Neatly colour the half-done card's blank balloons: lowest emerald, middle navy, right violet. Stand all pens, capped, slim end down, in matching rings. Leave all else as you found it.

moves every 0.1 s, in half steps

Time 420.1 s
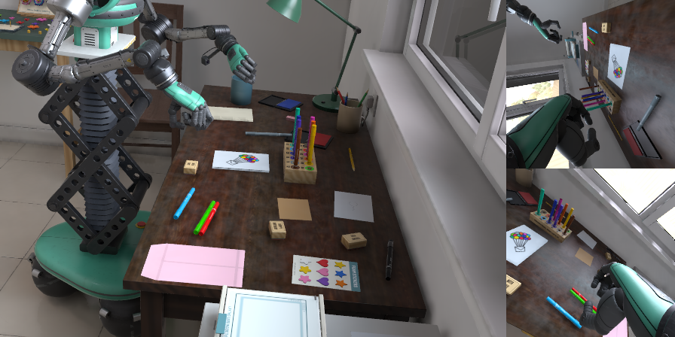C527 R472646587500600500600500495014t517526607i517568608m507544574r490540566l479539559e371622610 L515650710581559492510500599000t518466606i519445608m507457573r490460565l479461559e421633793

hold
Lt500496500i500503500
Lt500497500
Lt500496500
Lt500496500
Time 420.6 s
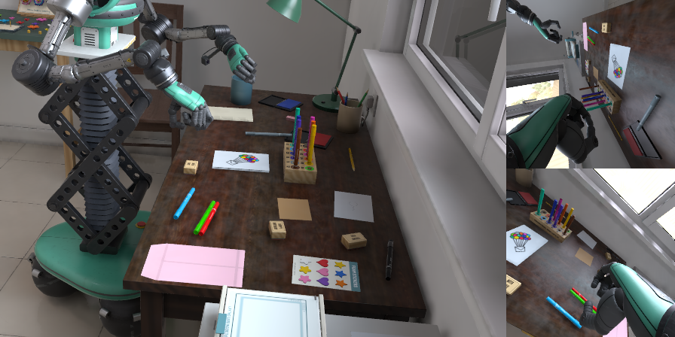C527 R472646587500600500600500495014t517526607i517568608m507544574r490540566l479539559e371622610 L515650710581559492510500599000t518461607i519448608m507457574r490460566l479461559e421633793

Lt500500499
Lt500500499i500502499m500500499
Lr500500499l500500499
hold
L500500500501500504500m500500499
L500502500502500516500
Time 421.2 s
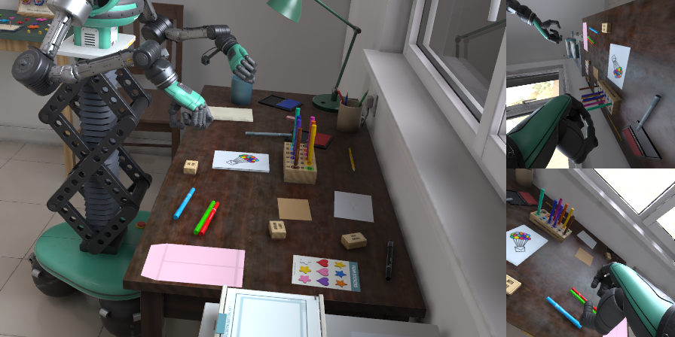C527 R472646587500600500600500495014t517526607i517568608m507544574r490540566l479539559e371622610 L515650710580559492510500599000t517461607i519449608m507457573r490460565l479461558e422633793

L500504500504500527500
L503506500503500532500
L503506500504500534500
L501506502504500534500r500500499
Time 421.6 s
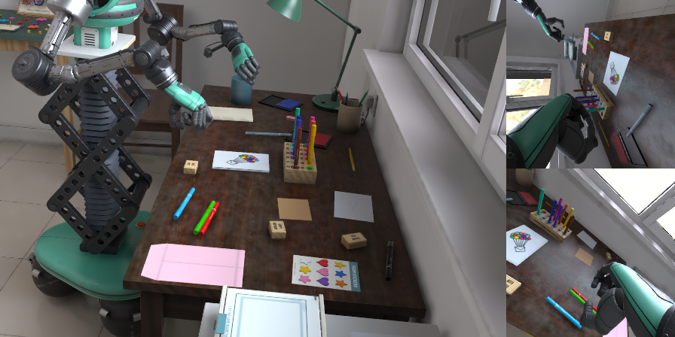C527 R472646587500600500600500495014t517526607i517568608m507544574r490540566l479539559e371622610 L515651710566575493510500599000t517461607i519449608m507456573r490460565l479461558e428631791

L501504502504500534500
L503504500504500534500
L503504500504500534500
L503506500504500534500
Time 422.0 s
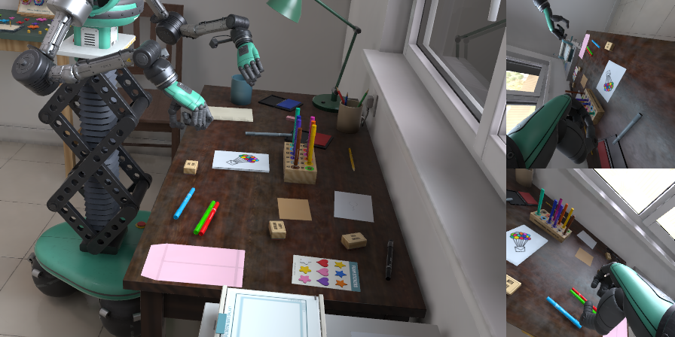C527 R472646587500600500600500495014t517526607i517568608m507544574r490540566l479539559e371622610 L514653710547588495511500599000t517461607i519449608m507456573r490460564l479461558e436628787

L503510500505500531500
L503522500503500522500
L500540500503500515500
L501564502503498515500
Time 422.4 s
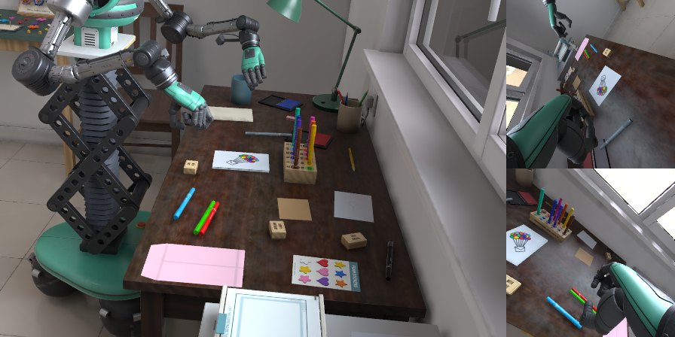C527 R472646587500600500600500495014t517526607i517568608m507544574r490540566l479539559e371622610 L514657710532595496511500599000t517461607i519449608m507456573r490460564l479461558e441627783

L497576502503498518500
L482580503501500519500
L470576502503500518500
L462574505502500516500
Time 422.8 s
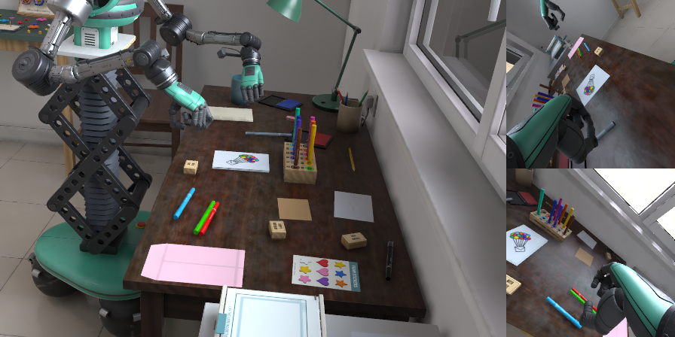C527 R472646587500600500600500495014t517526607i517568608m507544574r490540566l479539559e371622610 L510674710518598498510500599000t517461607i519449608m507456573r490460564l479461558e440628780

L462574505502500516500
L467580506501500519500
L478578503503500518500
L488566501503500515500
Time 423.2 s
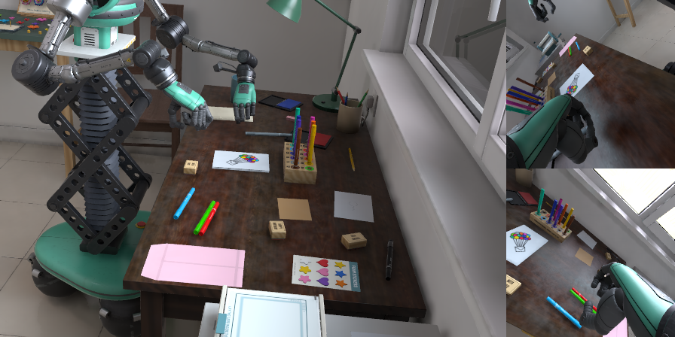C527 R472646587500600500600500495014t517526607i517568608m507544574r490540566l479539559e371622610 L503690711506600499510500599000t517461607i519449608m507456573r490460564l479461558e437630778

L496546501501502512500i500501500
L498524501500502507500t500503500i499495500r500500501
Lt500509501i499488500m499500501r500500502l500500501
Lt500512501i498485500m499500502
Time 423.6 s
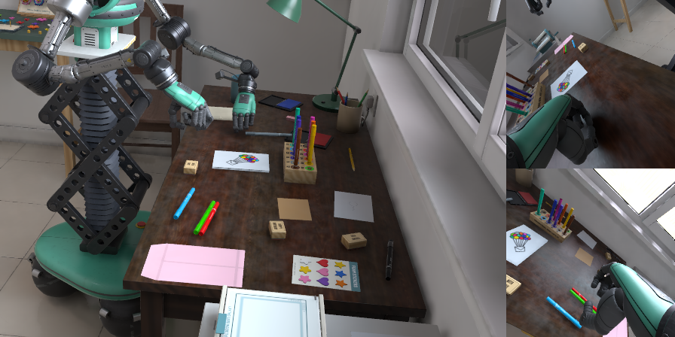C527 R472646587500600500600500495014t517526607i517568608m507544574r490540566l479539559e371622610 L502697711500600500511500599000t517464607i519444608m507456573r490460565l479461558e439630775

Lt500510501
Li499494500m500500501
Lt500502499
hold
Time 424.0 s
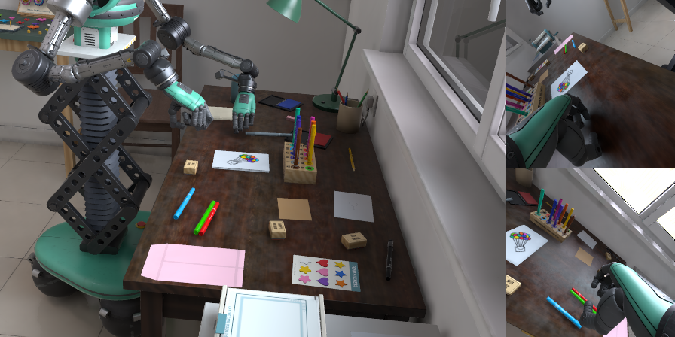C527 R472646587500600500600500495014t517526607i517568608m507544574r490540566l479539559e371622610 L502696711500600500511500599014t517473607i517433608m506457574r490460566l478461559e439630775

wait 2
L500488500
L500474500
L504460499
L510452500
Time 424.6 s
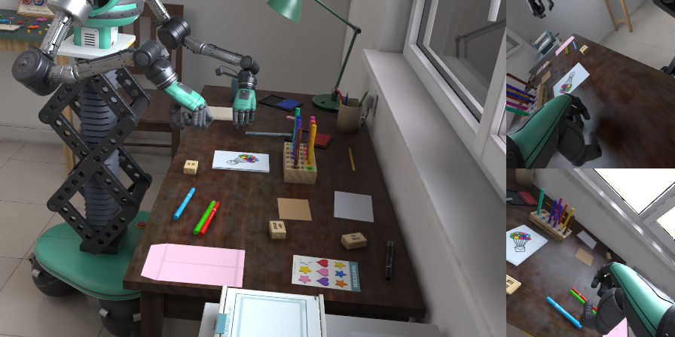C527 R472646587500600500600500495014t517526607i517568608m507544574r490540566l479539559e371622610 L503692711500600500511500599014t517474606i517433608m506457574r490460566l478461559e439630776

L523446498
L537446496500498500500
L551454493
L561466493
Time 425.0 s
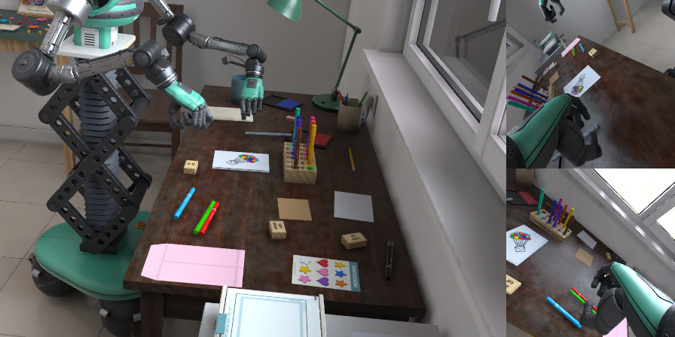C527 R472646587500600500600500495014t517526607i517568608m507544574r490540566l479539559e371622610 L508682710500600499510501599014t517474606i517433608m506457574r490460566l478461559e444626775

L563476495
L553484494502500499500
L535492497
L519498499
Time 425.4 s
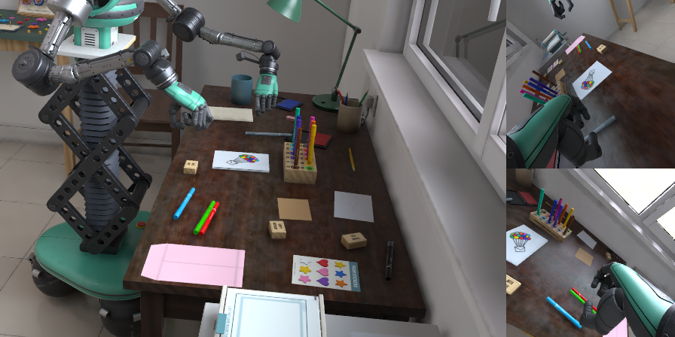C527 R472646587500600500600500495014t517526607i517568608m507544574r490540566l479539559e371622610 L519678709500600500510500599014t517474606i517433608m506457574r490460566l478461559e453620768

L507498500
L503498500500500500500
hold
hold
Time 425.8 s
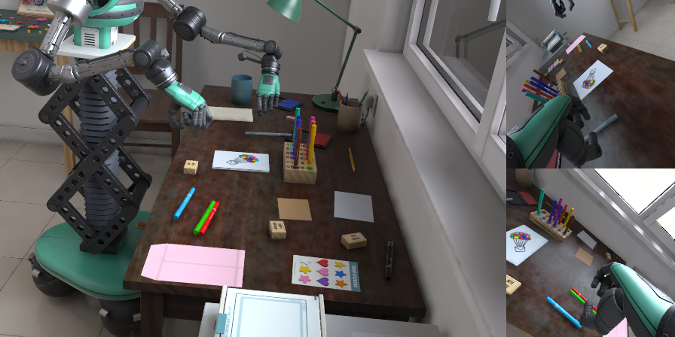C527 R472646587500600500600500495014t517526607i517568608m507544574r490540566l479539559e371622610 L521678709500600500511500599014t517474606i517433608m506457574r490460566l478461559e454619767

hold
R507492520500492500500 L490494510500502493500
R517484544500484500500 L476484522501504484500
R528478573500474500500 L457472540504506478500
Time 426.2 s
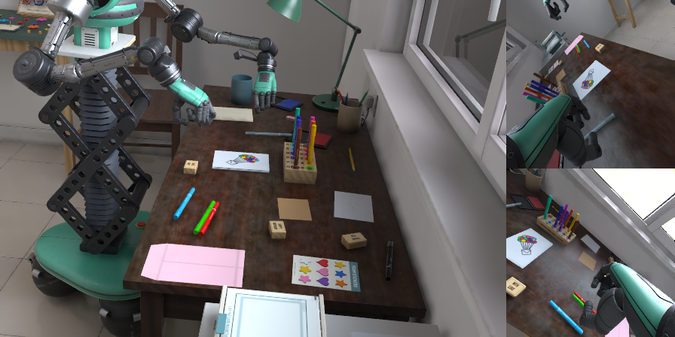C527 R474645593500600500600500502014t517526607i517568608m507544574r490540566l479539559e372622609 L518676712507600501512498599014t517474606i517433608m506457574r490460566l478461559e450622772

R535476593500468500500 L444462555503510473500
R538476605500466500500 L435458564504514475500
R541480609500466500500 L436456565506514481500
R541486606500468500500 L438454564507514490500
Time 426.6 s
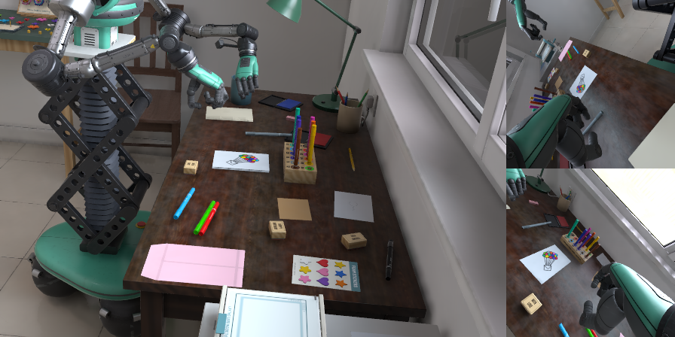C527 R482640614500600499597500526014t517526607i517568608m507544574r490540566l479539559e379620604 L506667725524597504520491598014t517474606i517433608m506457574r490460566l478461559e438626790

R541490606502468499500 L439454566506512498500e456492566
R541494606502468499500 L440454567503510505500
R542498607502468499500e571504496 L441454569503508510500
R542502607502470499500e576512507 L444454570503504518500
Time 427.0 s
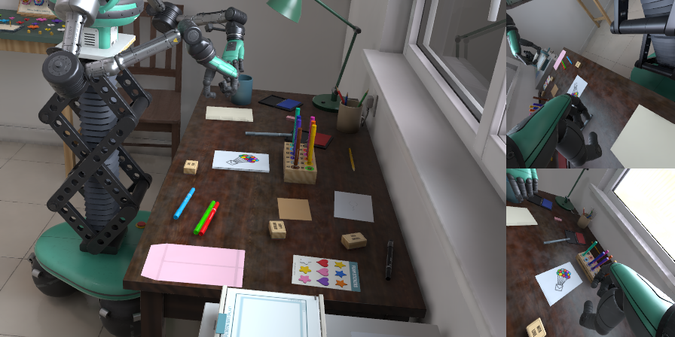C527 R490639636500600500588501547014t517526607i517568608m507544574r490540566l479539559e392619601 L494657738522597505527489596014t517474606i517433608m506457574r490460566l478461559e429624804

R542506607502470499500e579516517 L446454568499500523500
R542510607502468499500e580518529 L451456562497494527500
R542514607502468499500e578520540 L456460556494492526500
R542520607502468499500 L467470546493492522500
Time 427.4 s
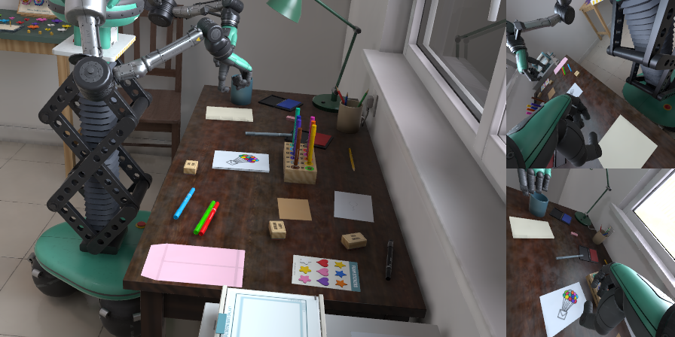C527 R498642658500600499576501565014t517526607i517568608m507544574r490540566l479539559e408622606 L483648750506600502525497597014t517474606i517433608m506457574r490460566l478461559e423619813

R543526605502468499500 L477480533494494516500
R543532605502466499500 L487490517498496511500
R542536603502466499500 L496496505499498506500
R539544600502464499500
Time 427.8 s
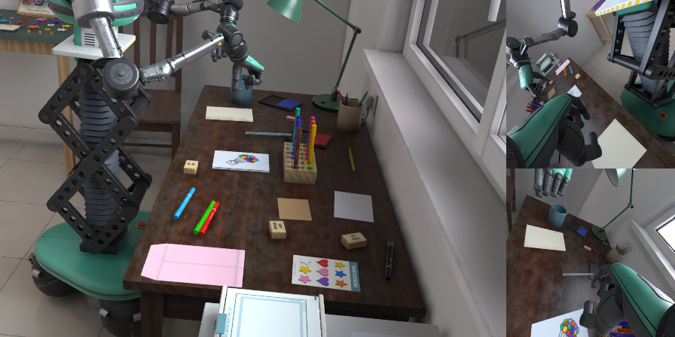C527 R506648679500600499558501581014t517526607i517568608m507544574r490540566l479539559e423625618 L481647753500600500523500597014t517474606i517433608m506457574r490460566l478461559e421617815

R539552595502462499500
R536562592502462499500
R533570584502460499500
R528580573502460499500
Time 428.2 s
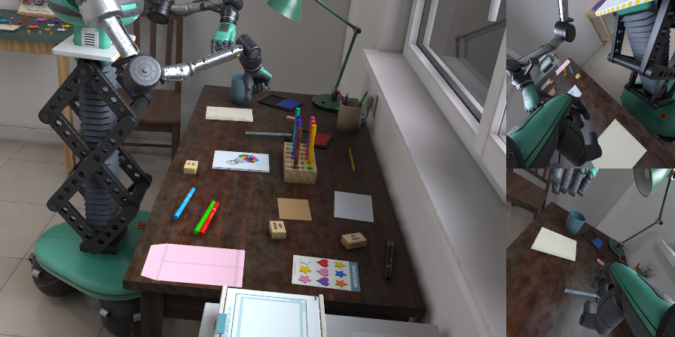C527 R513661697500600499534501594014t517526607i517568608m507544574r490540566l479539559e434625631 L481647753500600500523500597014t517474606i517433608m506457574r490460566l478461559e421617815

R523586560502460499500
R517586544502464499500
R511580529502468499500
R506568515502476499500
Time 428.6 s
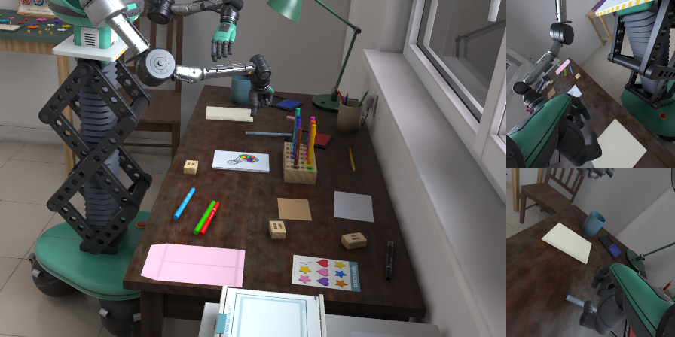C527 R515677705499600500512501599014t517526607i517568608m507544574r490540566l479539559e442623643 L481647753500600500523500597014t517474606i517433608m506457574r490460566l478461559e421617815

R502556506502482499500
R501540502502490499500
R501528502
R500514500
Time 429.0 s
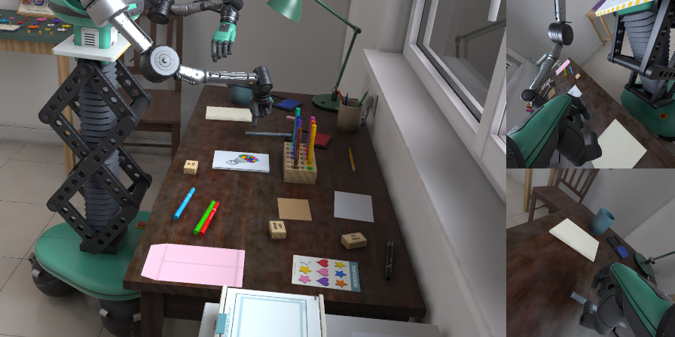C527 R516686706500600500504500600014t517526607i517568608m507544574r490540566l479539559e444622648 L481647753500600500523500597014t517474606i517433608m506457574r490460566l478461559e421617815

hold
hold
hold
R494510502
R488520501500498500500
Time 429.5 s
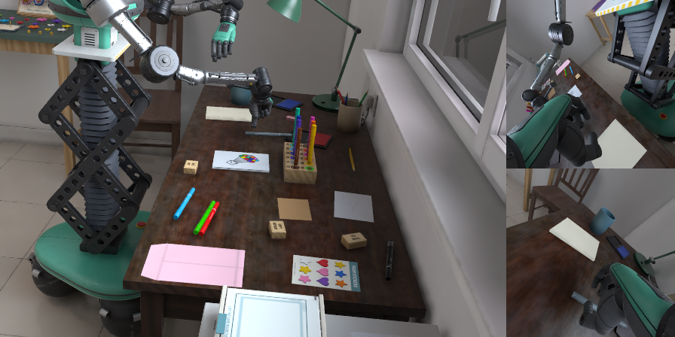C527 R516687706500600500504500600014t517526607i517568608m507544574r490540566l479539559e444622648 L481647753500600500523500597014t517474606i517433608m506457574r490460566l478461559e421617815

R486530500
R490532500500498500500
R493532500500498500500
R497528500
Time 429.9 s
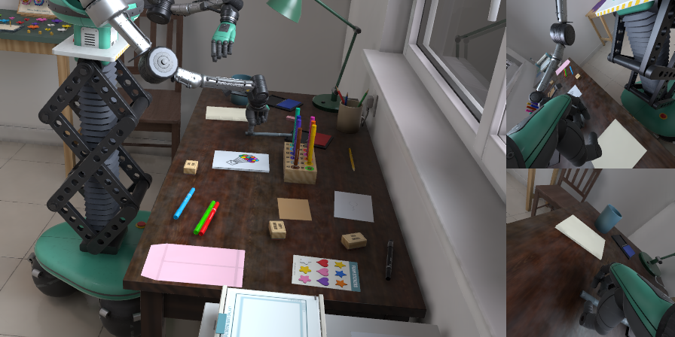C527 R513693706500600500502500600014t517526607i517568608m507544574r490540566l479539559e443623649 L481647753500600500523500597014t517474606i517433608m506457574r490460566l478461559e421617815

R498520501
R500514500
R500506500
hold
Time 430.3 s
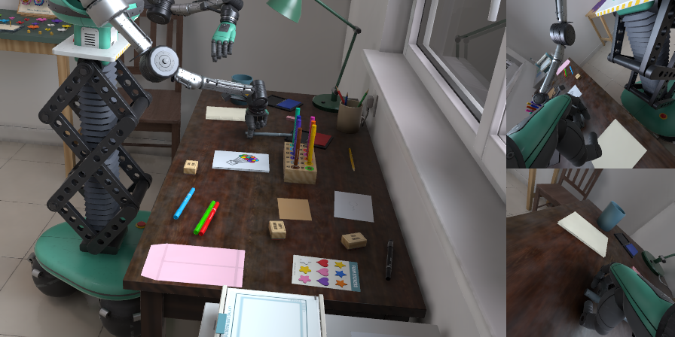C527 R513697706500600500502500600014t517526607i517568608m507544574r490540566l479539559e443623651 L481647753500600500523500597014t517474606i517433608m506457574r490460566l478461559e421617815

hold
R500500500
hold
R500500500
R500502500
hold
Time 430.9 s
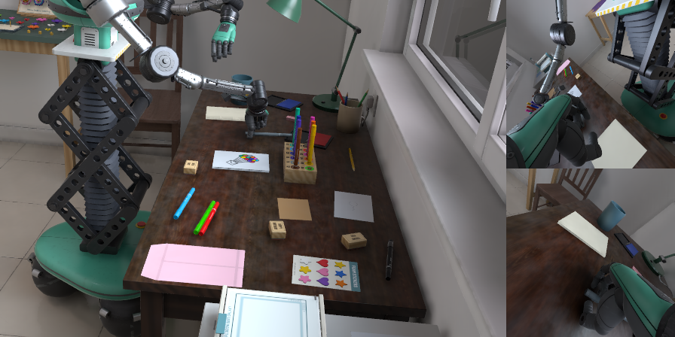C527 R513697706500600500502500600014t517526607i517568608m507544574r490540566l479539559e443623651 L481647753500600500523500597014t517474606i517433608m506457574r490460566l478461559e421617815

R500502500
R500504500
hold
hold
R499500498
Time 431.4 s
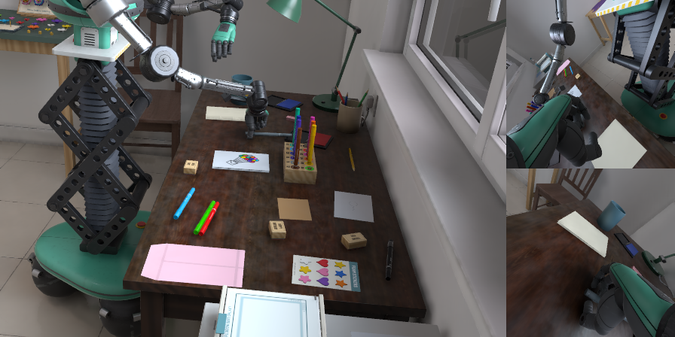C527 R513697706500600500502500600014t517526607i518567607m507544574r490540566l479539559e443623652 L481647753500600500523500597014t517474606i517433608m506457574r490460566l478461559e421617815

Rt500503500i500498501
Rt500505500i500495500
R500500500
Ri500495500
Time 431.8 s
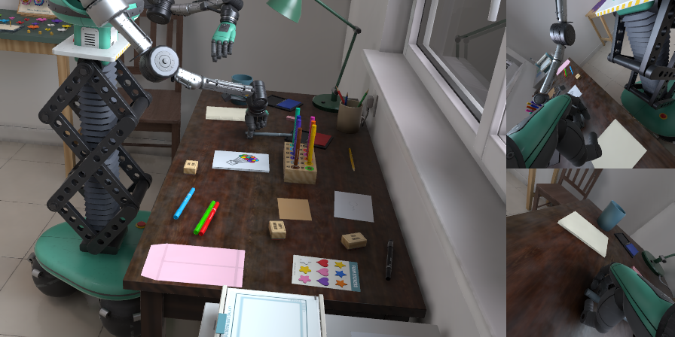C527 R513697706500600500502500600010t517529607i518564608m507544574r490540566l479539559e443623651 L481647753500600500523500597014t517474606i517433608m506457574r490460566l478461559e421617815

Rt500502500i500495500
hold
Rt500502500i500495500
Rt500503500i500495500
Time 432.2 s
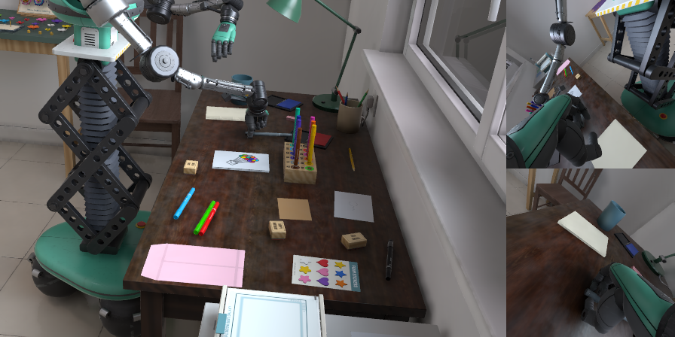C527 R513697706500600500502500600004t517532607i518559608m507544574r490540566l479539559e443623651 L481647753500600500523500597014t517474606i517433608m506457574r490460566l478461559e421617815

Rt500499500i500499500
Rt500499499m500500499r500500499
Ri500501499
Rt500501499i500499499l500500499
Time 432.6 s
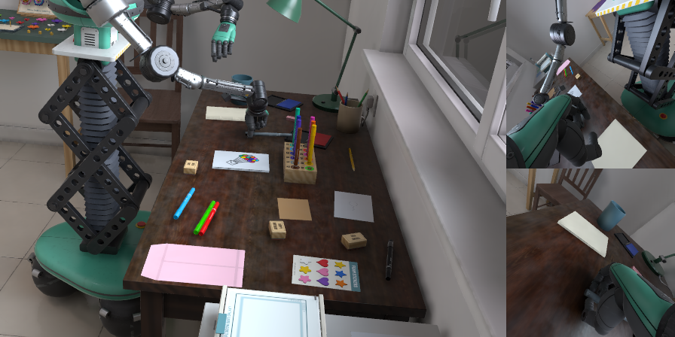C527 R513697706500600500502500600004t517531607i518558608m507544574r490540566l479539559e443623651 L481647753500600500523500597014t517474606i517433608m506457574r490460566l478461559e421617815

Ri500499500m500500499r500500499
hold
hold
hold
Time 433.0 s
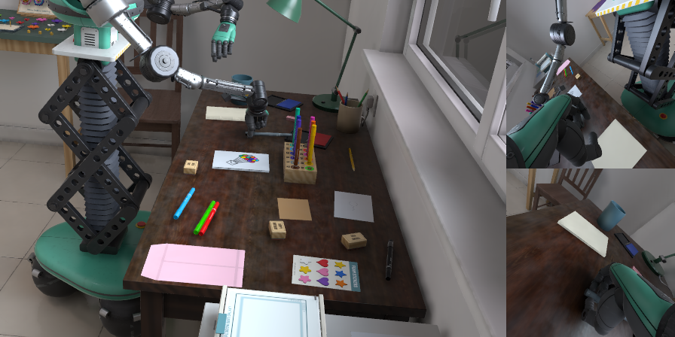C527 R513697706500600500502500600004t517532606i518558608m507544573r490540565l478539558e443623651 L481647753500600500523500597014t517474606i517433608m506457574r490460566l478461559e421617815

hold
R502478499499498496500
R504456499497498490500
R510434500498500484500
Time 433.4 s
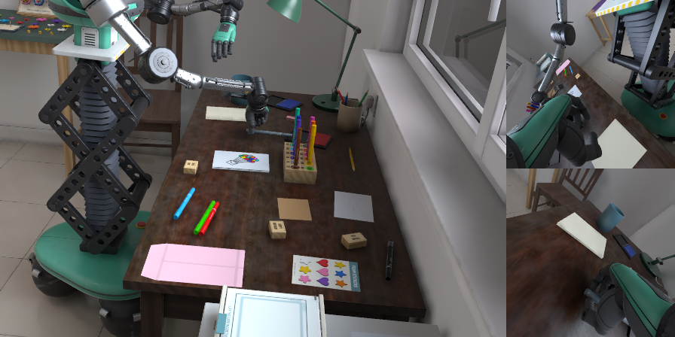C527 R514693706503600500501500600004t517532606i518558608m507544573r490540565l478539558e442624649 L481647753500600500523500597014t517474606i517433608m506457574r490460566l478461559e421617815

R517424500500500483500
R529418499500500483500i500499499
R536420499499500481500
R539424499499500481500
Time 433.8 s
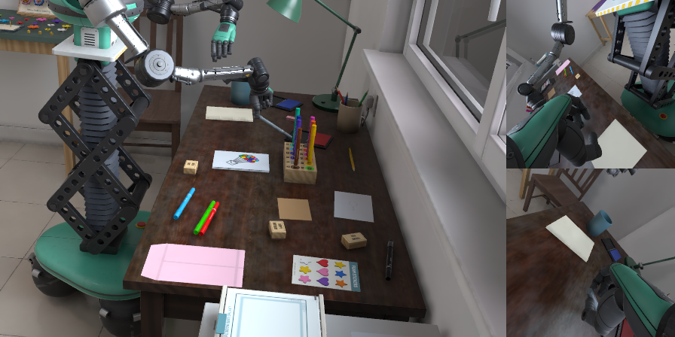C527 R519677706516599499501500600004t517532606i518558608m507544573r490540565l478539558e441623643 L481647753500600500523500597014t517474606i517433608m506457574r490460566l478461559e421617815

R536424499500500483500
R523420501500500483500
R507418500499500481500
R500430500498500484500
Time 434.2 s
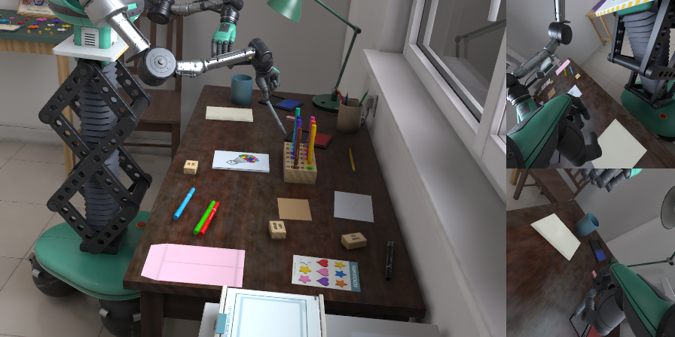C527 R525661706529596499501501600004t517532606i518558608m507544573r490540565l478539558e443621639 L481647753500600500523500597014t517474606i517433608m506457574r490460566l478461559e421617815

R497448500499500488500
R500472500
R500490500500500497500
hold
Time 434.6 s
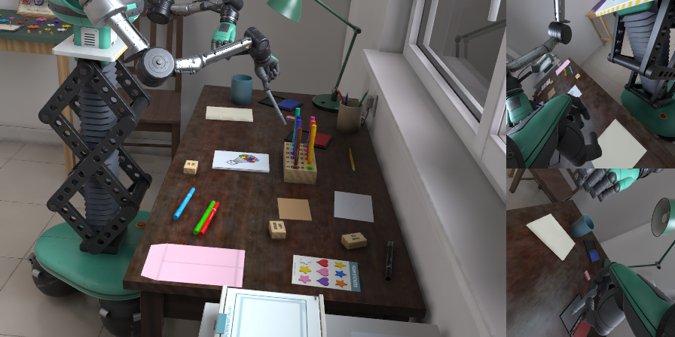C527 R525654706534594499502501600004t517532606i518558608m507544573r490540565l478539558e442621637 L481647753500600500523500597014t517474606i517433608m506457574r490460566l478461559e421617815

hold
hold
hold
hold
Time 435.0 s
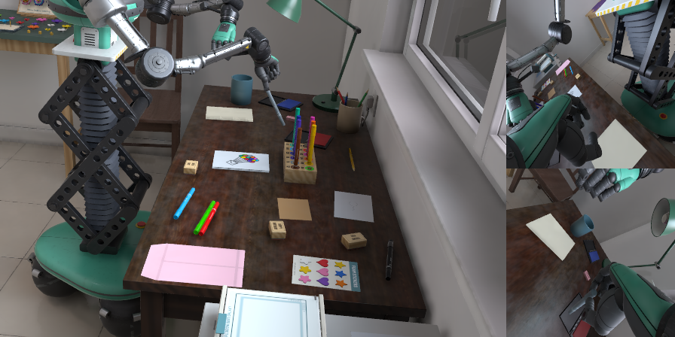C527 R525654705534594499502501600004t517532606i518558608m507544573r490540565l478539558e442621637 L481647753500600500523500597014t517474606i517433608m506457574r490460566l478461559e421617815

hold
hold
hold
hold
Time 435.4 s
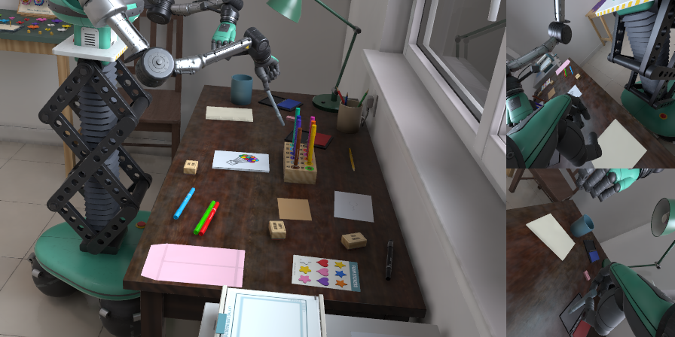C527 R525654706534594499502501600004t517532606i518558608m507544573r490540565l478539558e442621637 L481647753500600500523500597014t517474606i517433608m506457574r490460566l478461559e421617815

hold
R507486500500504500500t501503500i501497499r500500499
R515468497500508500500t501506498i501494497m500500497r500500497l501501498
R527442490500516500500t501509496i502491495
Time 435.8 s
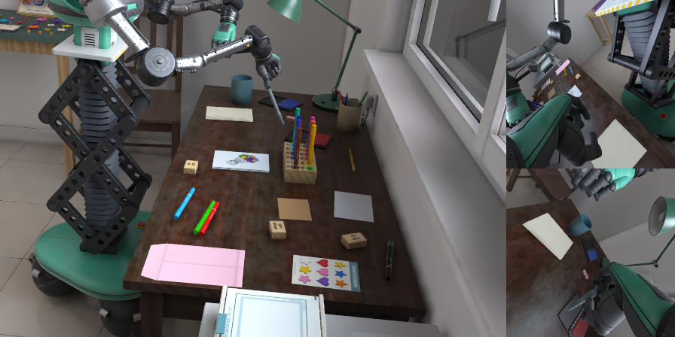C527 R527651705534594498504500600003t518533606i519557607m507544572r490540564l478539558e443620638 L481647753500600500523500597014t517474606i517433608m506457574r490460566l478461559e421617815

R538424480501524502500m500500497r500500497l501501498
R546412467504530502500t501509496i502491496m500500497r500500497l500500498
R546412455504532502500m500500497l500500498
R544418441505534504500i501491495m500500497r500500497l500500498
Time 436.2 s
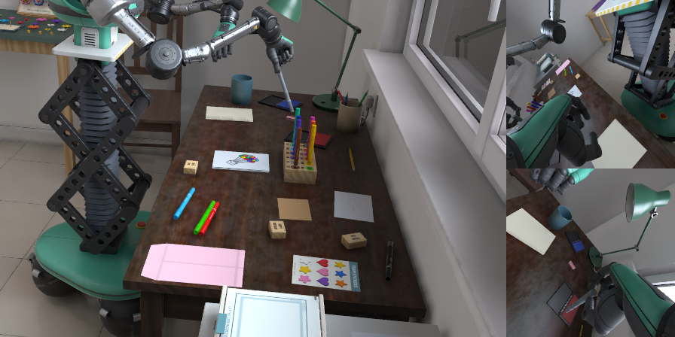C527 R535635699532594494523499597002t518533607i520557608m507544568r490540560l479540555e449614637 L481647753500600500523500597014t517474606i517433608m506457574r490460566l478461559e421617815

R542422431506534505500m500500497l500501498
R539432420507536507500
R536438413510536507500t501509495m500500497r500501498l500501498
R531448406511534509500
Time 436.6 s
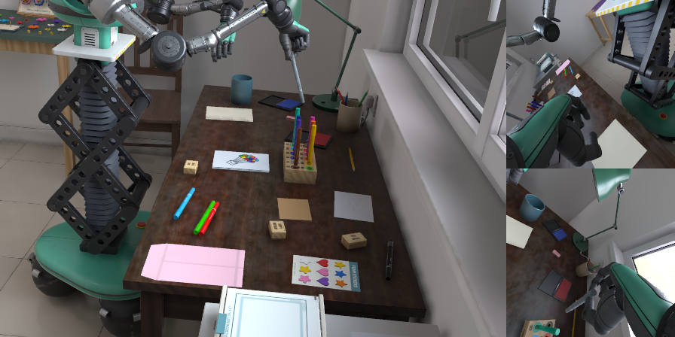C527 R542622686526596491544496590002t518533607i519557608m507544565r490540558l478541553e452608633 L481647753500600500523500597014t517474606i517433608m506457574r490460566l478461559e421617815

R527456400513534511500
R523468398514534512500m500501499r499501499l500500499
R518476398515534511500
R512486403517532513500
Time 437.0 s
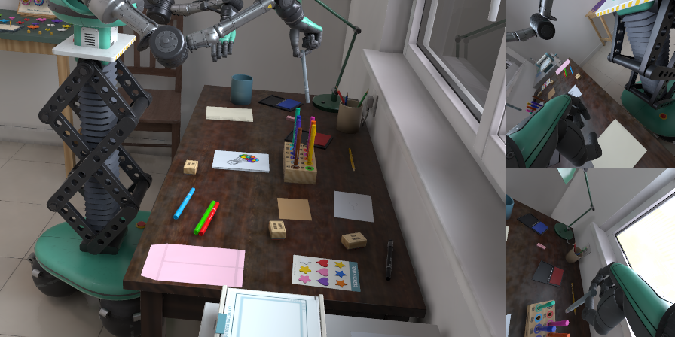C527 R548614666517598496564492576002t518534607i519557608m507544563r490542557l478541551e453603628 L481647753500600500523500597014t517474606i517433608m506457574r490460566l478461559e421617815

R506494405518532514500r500502499
R503502412519530516500
R499510420520528518500
R495516435520526518500
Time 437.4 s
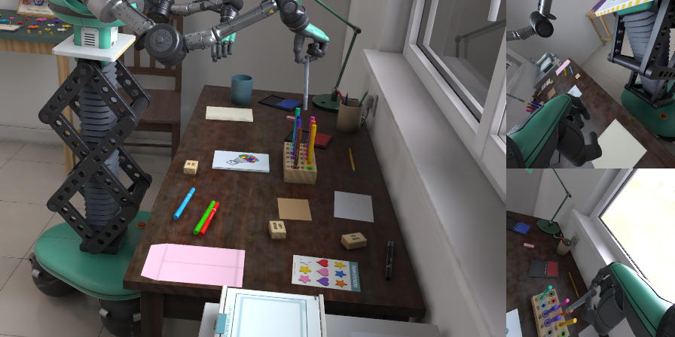C527 R549614646505600508582491557002t518534607i519557608m507545563r490543556l478541551e452601623 L481647753500600500523500597014t517474606i517433608m506457574r490460566l478461559e421617815

R493518449518522514500
R493518463515516511500
R494512477511512509500
R496508488
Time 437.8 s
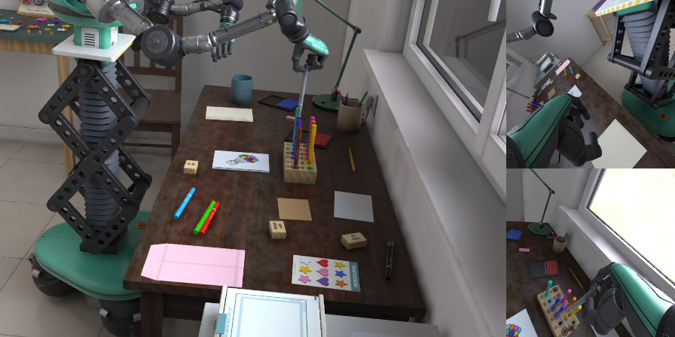C527 R547618638497598519589494545002t518534607i519557608m507545563r490543556l478541551e450601620 L481647753500600500523500597014t517474606i517433608m506457574r490460566l478461559e421617815

hold
R500500500
hold
hold
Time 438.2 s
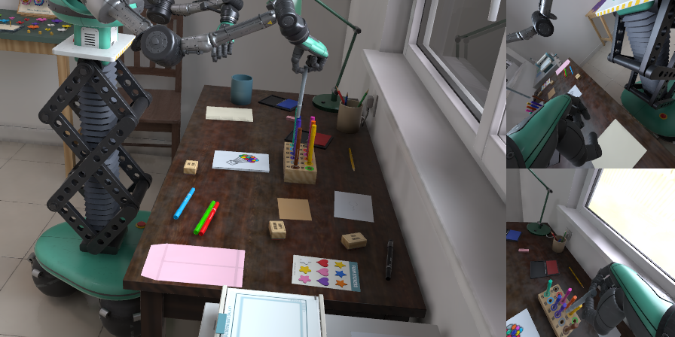C527 R547618637497598520589494544002t518534607i519557608m507545563r490543556l478541551e450601620 L481647753500600500523500597014t517474606i517433608m506457574r490460566l478461559e421617815

hold
R498524497497500495500
R497550495496500491500
R494574492493500487500
